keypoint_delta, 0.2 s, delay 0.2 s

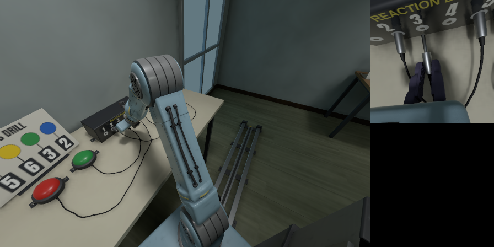R -308 503 562, -51 80 31, 52 0 85, 13. Base. Camera 557, 0 66 76, 100 0 0

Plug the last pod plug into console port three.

R499506501507500511493500490 B500500500
